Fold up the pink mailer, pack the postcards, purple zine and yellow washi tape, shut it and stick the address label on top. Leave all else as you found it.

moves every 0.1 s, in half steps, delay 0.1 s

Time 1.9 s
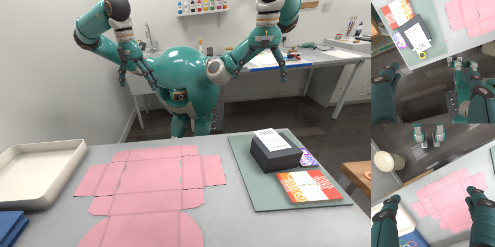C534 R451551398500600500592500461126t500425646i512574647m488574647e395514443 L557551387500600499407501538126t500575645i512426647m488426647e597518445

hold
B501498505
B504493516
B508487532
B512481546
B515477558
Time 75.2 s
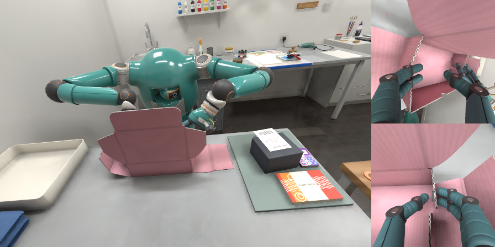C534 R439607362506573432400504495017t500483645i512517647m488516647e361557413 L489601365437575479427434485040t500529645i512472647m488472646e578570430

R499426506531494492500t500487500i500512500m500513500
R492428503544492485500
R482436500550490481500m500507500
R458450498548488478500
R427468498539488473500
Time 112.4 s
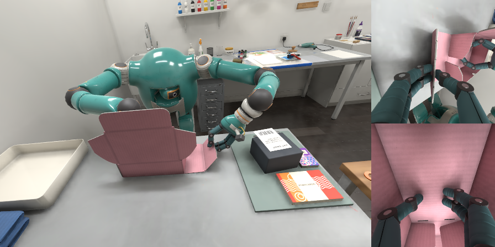C534 R463617366522598501499499600037t500472645i512527645m488525646e385564403 L516610370436577500423436500000t500509646i512492647m488492647e584573437

L495498497500500491500t500489494i500509496
L488494498500500478500t500489495m500508497
L480492499501500469500
L476490499502500467500
L474492498502502467500
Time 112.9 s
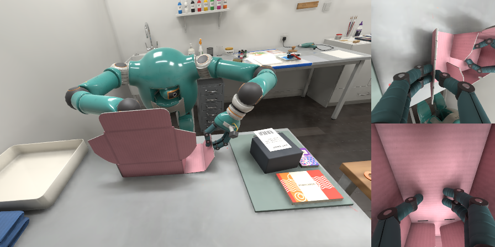C534 R463617366522598501499499600037t500472645i512527645m488525646e385564403 L514608370450587500413450500000t500508645i512492646m488492646e582570434

L472492497502502467500
L470494498500500466500
L467496498502500467500
L467498498500500470500
L467498498496500473500
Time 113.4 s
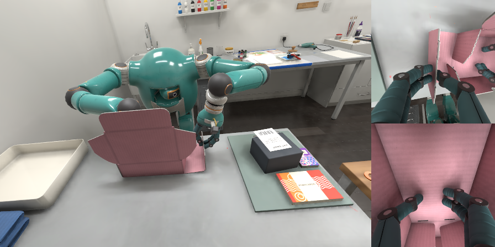C534 R463617366522598501499499600037t500472645i512527645m488525646e385564403 L506606370482598500402482500000t500509645i512492646m488492646e569563422

L469492499492500476500
L473484499489500478500
L473478499488498480500
L466472500486498484500
L462470500486500488500
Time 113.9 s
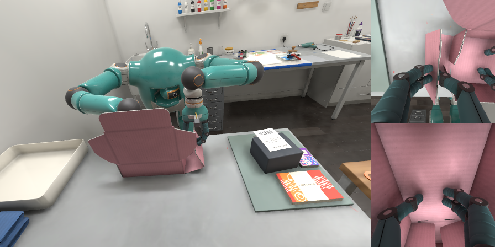C534 R463617366521598501499499600037t500472645i512527645m488525646e385564403 L500601370503599489400503499000t500509645i512492647m488490647e559557416

L457466500486500493500m500511495
L453468500485500494500
L453476500485500494500t500493497m500509496
L467488498490500497500t500496498i500505498
L486496497496500500500t500495498m500505498
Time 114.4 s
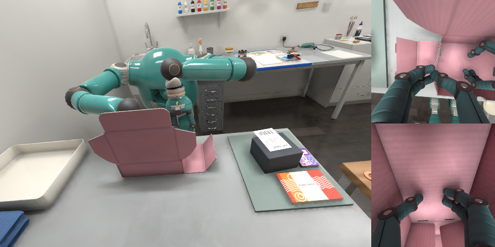C534 R463617366522598501499499600037t500472645i512527645m488525646e385564403 L489594370509597476400509498000t500503643i512496645m488496645e551553413

Lt500494497i500506497m500506497
Lm500506497
R499502497500500500500 L499502497
Lm500506498
Ri500499501 Li500506498
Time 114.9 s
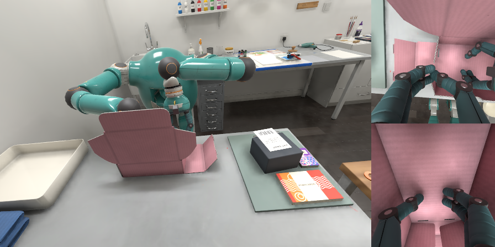C534 R463617366521598501499499600035t500473645i512527645m488525646e385564403 L488594370509597476400508498000t500503643i512496645m488496645e551553413

hold
hold
R497516501502500501500t500497501i500503502m500503501 Lt500495498i500505498m500505498
R496528503504500500500 L500502500t500502501i500499500m500499500
R496530503t500496501i500504503
Ri500505503 Lt500502501
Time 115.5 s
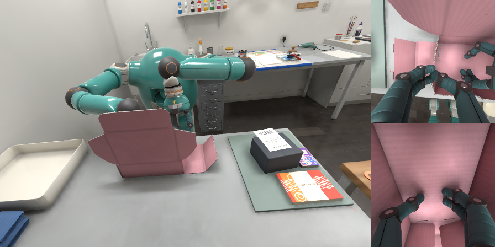C534 R463617366522597502499498600035t500474645i512524645m488527647e385564403 L488594370509597476400508498000t500504643i512495646m488495646e551553413

Rt500496501i500507503
Rt500496501 Lt500500501i500501500m500501500
Rt500495502i500508504 L501500498
Ri500509504 L504484497501500503500t500506501i500495501m500495501
Rt500494502i500510504 L511468497503500508500t500516501i500486501m500485501
Ri500511504 L525472495506502519500t500521501i500480501m500480501
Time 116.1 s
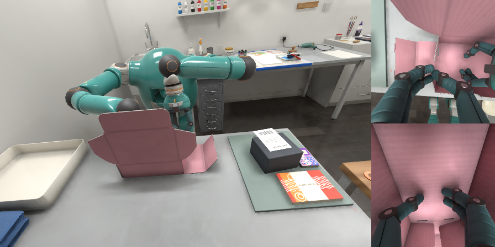C534 R463617366522597502499498600035t500473645i512524645m488528647e385564403 L489591371507597476400507498000t500507645i512493646m488493646e551552413

Ri500512504 L537488494508504527500t500519500i500481500m500481500
Rt500493502i500513504 L543498495508504531500t500512500m500488500
Ri500514504 L545498496508504531500
Rt500492502 L545498496508504531500
Ri500515505 L543498495508504531500
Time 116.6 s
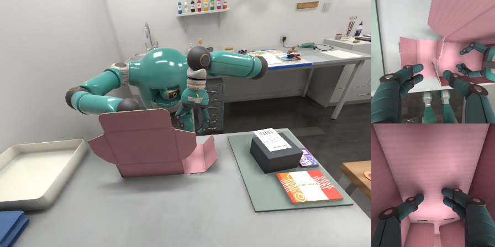C534 R463617366522598502499498600035t500473645i512524645m488528647e385564403 L500588370478596484402478501039t500529645i512472647m488473647e569556422

Rt500491503i500516505 L543500495508504531500
Ri500517505 L543500495510504532500
Ri500518505 L543500495510504532500
Rt500490502i500519504 L543500495508504531500
Ri500520504 L541500495509504530500
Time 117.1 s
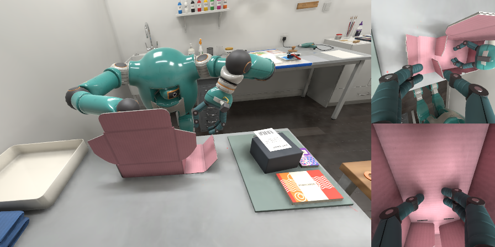C534 R463617366522598502499498600035t500473646i512524646m488528647e385564403 L511587370450586493414450502040t500529645i512472647m488472647e580562432

Rt500489502i500521504 L540504496509504530500
L536514496507502526500
Rt500488502i500522504 L531526496506502519500
Ri500523504 L522540496503502511500
Ri500524504 L516552495502500505500
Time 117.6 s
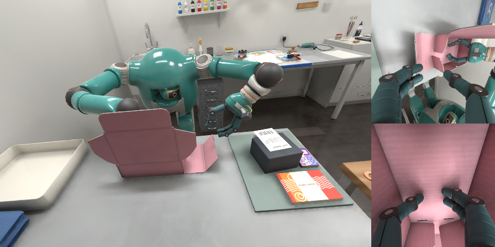C534 R463616366522598502499498600037t500472646i512524646m488528647e385564403 L520592370433574500426433500040t500529645i512472647m488472647e584568437

Rt500488501i500525503 L514560496
L511558497
R496532503i500526503 L505538498e505504507
Rt500492501 L503514499500500500500e502498501
Rt500493501i500526503 L501502498e500500500
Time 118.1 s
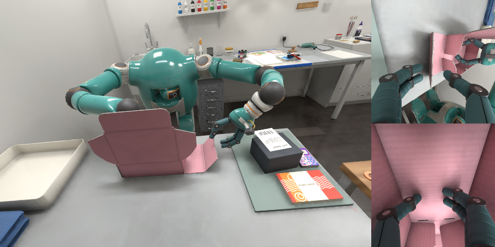C534 R463617365522598502499498600042t500468646i512526646m488528647e386564403 L522603370432574500426432500040t500529645i512472647m488472647e586572439

Rt500495501
Ri500527503 Lt500496500i500504500m500505500
Rt500496501 L490508497501500498500t500495500i500505500
Rt500497501i500527503 L481516497m500505500
L477520497500500496500t500499500i500501500m500501500
